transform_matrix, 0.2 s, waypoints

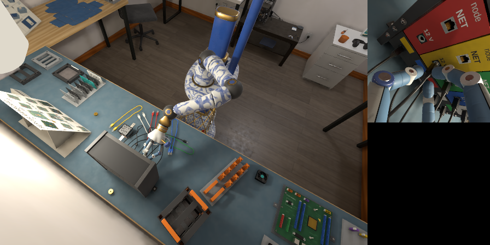R 726 -31 123, 84 -7 -53, 20 -88 43, 17, tips 0 -18 146, 13 7 144, -16 8 146. Base. Camera 937 221 953, -49 -18 -85, -45 89 7
matrix: 0.500 0.198 0.843 0.726 0.465 -0.883 -0.068 -0.031 0.731 0.426 -0.533 0.123; gripper: 0.017; thumb: 0.000 -0.018 0.146; index: 0.013 0.007 0.144; middle: -0.016 0.008 0.146
base: 0.000 0.000 0.000

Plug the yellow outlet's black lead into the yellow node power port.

matrix: 0.501 0.199 0.842 0.726 0.465 -0.883 -0.068 -0.031 0.730 0.426 -0.534 0.123; gripper: 0.013; thumb: 0.000 -0.014 0.146; index: 0.013 0.008 0.147; middle: -0.013 0.007 0.147
